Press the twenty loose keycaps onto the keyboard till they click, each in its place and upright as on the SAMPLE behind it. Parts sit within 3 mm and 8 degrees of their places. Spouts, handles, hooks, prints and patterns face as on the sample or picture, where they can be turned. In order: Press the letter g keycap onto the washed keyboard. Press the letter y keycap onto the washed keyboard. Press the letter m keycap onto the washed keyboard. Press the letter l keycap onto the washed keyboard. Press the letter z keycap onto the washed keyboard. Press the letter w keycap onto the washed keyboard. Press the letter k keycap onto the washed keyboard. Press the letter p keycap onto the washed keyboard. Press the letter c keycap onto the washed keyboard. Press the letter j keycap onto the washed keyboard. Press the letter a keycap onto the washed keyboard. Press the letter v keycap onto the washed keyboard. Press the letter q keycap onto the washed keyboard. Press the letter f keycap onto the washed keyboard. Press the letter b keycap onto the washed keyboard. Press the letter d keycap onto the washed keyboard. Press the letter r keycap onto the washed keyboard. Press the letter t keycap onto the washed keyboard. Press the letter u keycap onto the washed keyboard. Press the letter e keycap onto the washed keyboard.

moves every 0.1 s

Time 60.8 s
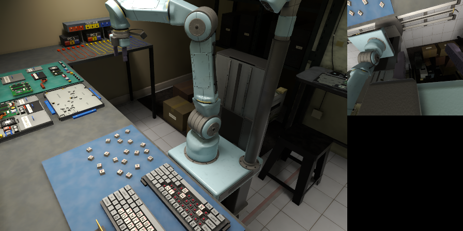C534 R446588487499600500438500578072e522544457

hold
R500503500
R500510500e500509500
R500518500e500518500
R500521500e500522500
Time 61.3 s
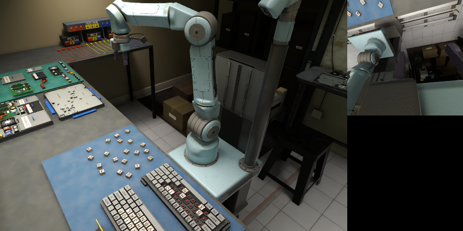C534 R446594487499600500438500578072e522548457

R500518500e500521500
R500512500e500515500
hold
hold
hold
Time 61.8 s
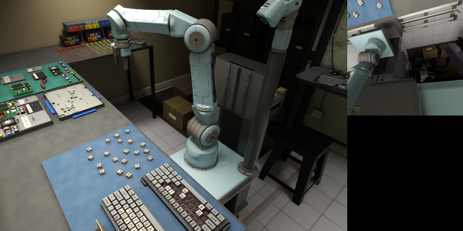C534 R446598487499600500438499578072e522554457

hold
R501504496500502500460
R501508490500504499460
R503515480500506499460
R503521471500510500463
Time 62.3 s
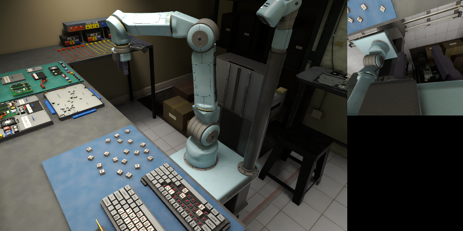C534 R447603481500600500444500583041e524554458

R505524463500513500500
R505524458500515500500
R506524454500516500500
R506524453500517500500
R505524454500517500500
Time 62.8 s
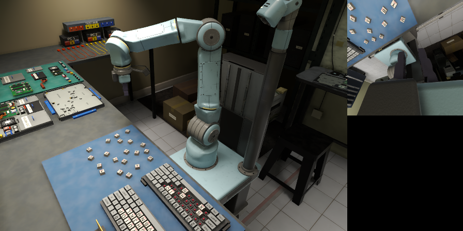C534 R449616457500600500470500595024e530554460

R505525454500517500500
R505524455500516500500
R505524454500516500500
R506524454500517500500
R505525454500517500500
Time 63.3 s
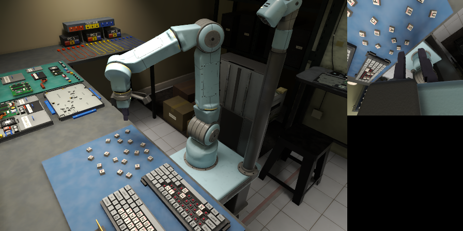C534 R452630432500600500500500600024e527554456

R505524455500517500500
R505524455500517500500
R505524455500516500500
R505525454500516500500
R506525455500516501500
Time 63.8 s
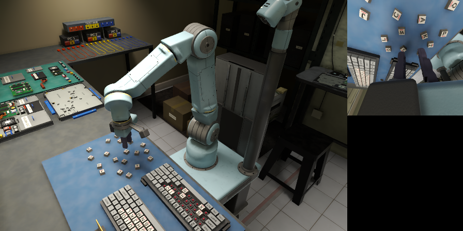C534 R455643407500600501531499595024e519555444

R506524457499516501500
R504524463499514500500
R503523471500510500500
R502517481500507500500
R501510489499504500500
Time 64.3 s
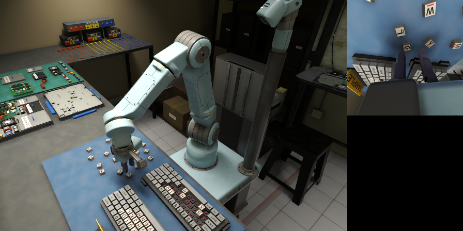C534 R457654391500600500549500587024e513558431

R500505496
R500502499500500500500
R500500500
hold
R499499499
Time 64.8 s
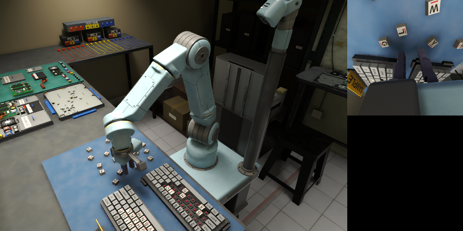C534 R457655391500600500550500587024e512559430

R495500496e499502493
R490501492
R482502486
R477503483
R480503485
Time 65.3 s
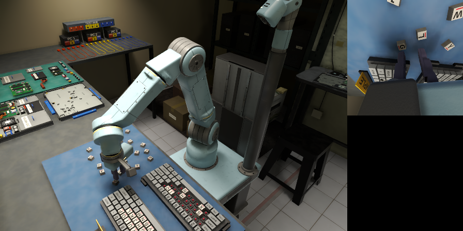C534 R449656384500600500549500587024e508561423

R487502490
R495500496
hold
R500499500
hold
R500501500
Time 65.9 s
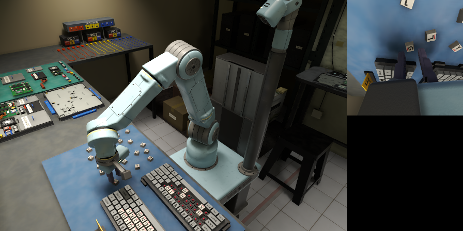C534 R446656383500600500549500587024e505563420

R500505500500501500500
R500510500
R500510500
R500507500
hold
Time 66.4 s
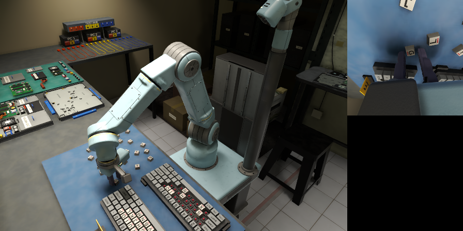C534 R446660383500600500550500587024e504564419

R500501500500500500488
hold
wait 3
R500500500500500500497
hold
R500497500
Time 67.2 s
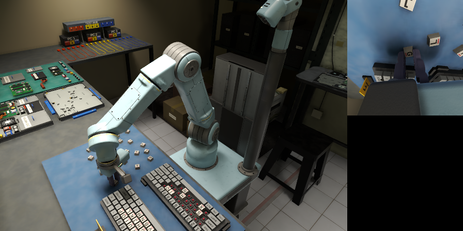C534 R446660382500600500550500586015e504564419

R500492500
R502484499500497500500
R506479498500492500500
R512478497500486500500
R517481495500479500500
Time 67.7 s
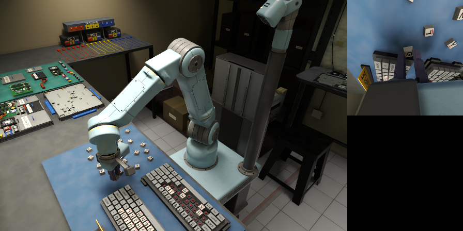C534 R448652382500600500543500590015e508562423

R522486493500472499500
R525491492500468499500
R527496492500466500500
R527499492499466500500
R527500492499466500500
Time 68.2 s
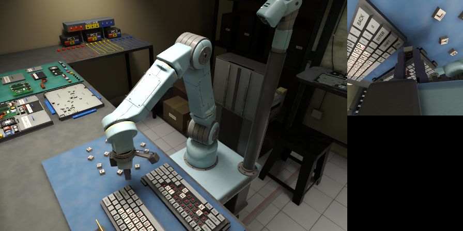C534 R463647378500600500481500598015e514558429

R527500493500466500500
R528500492500466500500
R527500492500466500500
R527500492500466500500
R527500492500467500500
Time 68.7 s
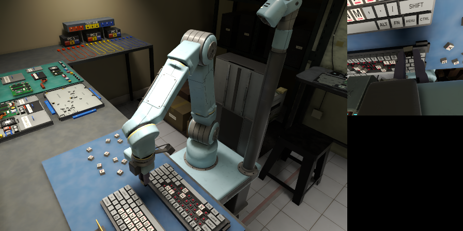C534 R476647374500600500430500572015e518557432

R527500492500466500500
R527500492500466500500
R527500492500466499500
R527500492500466499500
R527500492500466500500
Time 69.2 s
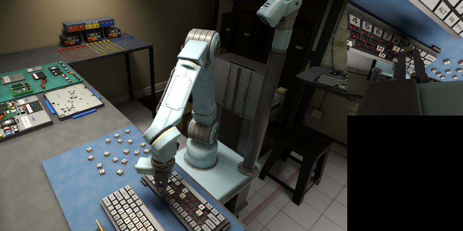C534 R492647369500600500400500509015e521556434

R527500492499466500500
R527501492499466500500
R526503493500468500500
R522506494500473500500
R517509495500479499500
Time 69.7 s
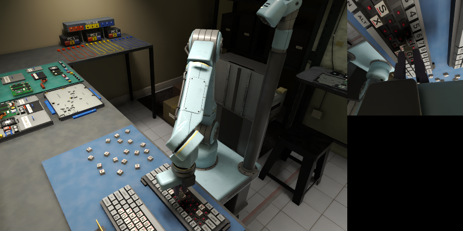C534 R506649365500600500413500451015e524556433

R511508497500485499500
R506505498500491500500
R503501499
R501500499500499500500
R500500500
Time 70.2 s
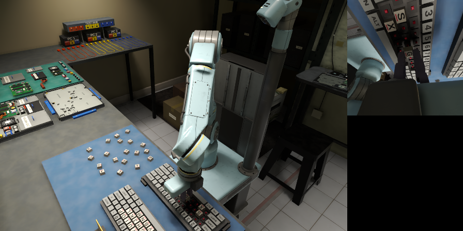C534 R510651364500600500421500438015e523557431

hold
R500501500
R501505500
R502508500
R501508499
R500505499
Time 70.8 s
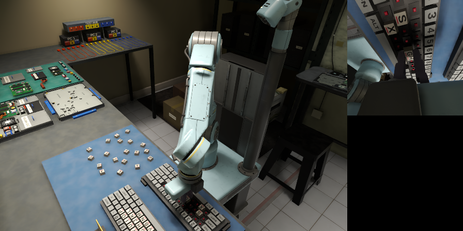C534 R510653363500600500422500438015e523557430

R500503500
R500502500500500500505
R500501500
hold
hold
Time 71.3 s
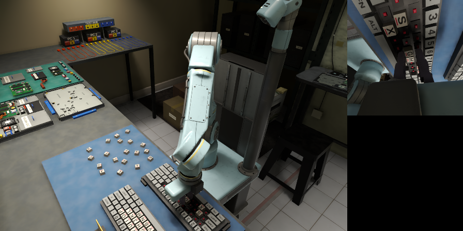C534 R510654363500600500422500438020e523557429

hold
R501499500
R501498501
R500497500
R499497499500500500480
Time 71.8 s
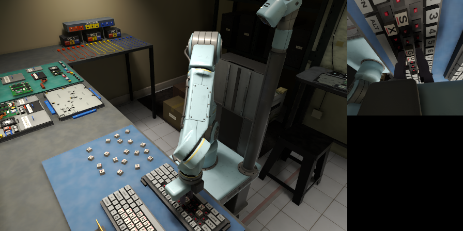C534 R510654364500600500422500438020e523557430

R496498497
R494500496
R496503497
R499505499
R500509500
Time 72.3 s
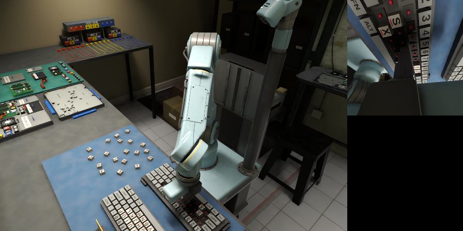C534 R509654362500600500422500438000e522557428

R500511501
R500512501
hold
hold
R500499500
R500489501501501500518
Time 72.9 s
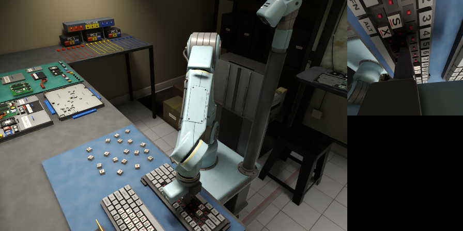C534 R509654362500600500422500438000e522557429

R498487503500503500500
R495492504500506500500
R490497507500513500500
R486497512500519500500
R481498517500525500500
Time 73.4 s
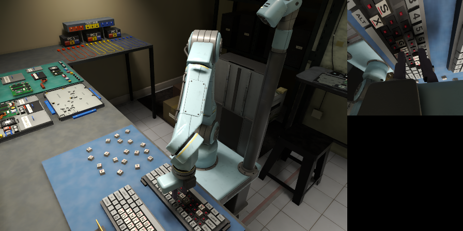C534 R506650365500600500413500450024e523556433

R478500519500529500500
R477500520500531500500
R477500520500531500500
R476500520501531500500
R476500520501531501500
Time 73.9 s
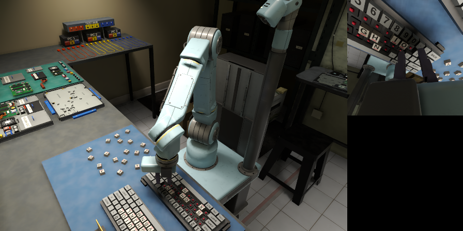C534 R492650377500600500400500509024e523555438

R477500520500531501500
R477500521500531500500
R477500520500531500500
R477501519501531500500
R477502520501531500500
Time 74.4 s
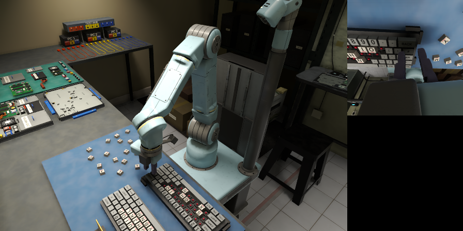C534 R479650388500600500423500564024e522555441

R477503520500530500500
R478506520500530500500
R478509519500529500500
R481511515500524500500
R486510512501519500500
